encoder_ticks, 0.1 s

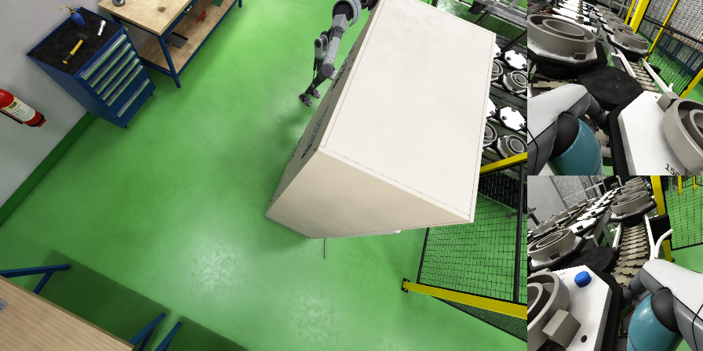R joints 50 50 -45 99 89 -43 29, 689 -130 79, -23 73 -64, 97 22 -9, 42, tips 5 17 151, 20 105 155, 8 54 91. L joints 22 47 -26 126 26 -49 91, 610 136 80, 23 -74 -64, -93 -37 9, 43, tips 6 -16 151, 20 -105 154, 8 -54 90. Torso joints 523. Base. Camera 793 -2167 1769, -14 29 -95, 71 70 11
2622,2614,1536,3177,3055,1555,2373,42,5,17,151,20,105,155,8,54,91,2301,2583,1749,3479,2346,1494,3078,43,6,-16,151,20,-105,154,8,-54,90,523,0,0,2048

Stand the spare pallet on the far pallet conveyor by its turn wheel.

2662,2574,1526,3130,3046,1529,2369,43,21,15,153,21,101,154,8,54,91,2368,2566,1720,3434,2378,1486,3059,41,22,-15,153,22,-101,154,8,-54,89,525,0,0,2048
